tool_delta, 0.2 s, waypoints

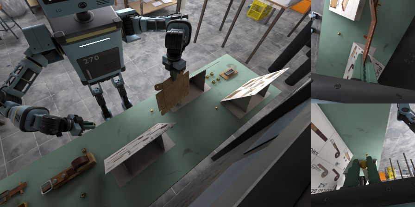R -329 781 363, 55 76 34, -61 9 79, 17. L 110 587 547, 10 99 -10, 67 -14 -73, 2. Base. Camera 1795, 3 83 55, 100 -3 0

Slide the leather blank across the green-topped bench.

R500500500500500500483 L458485502500499503498
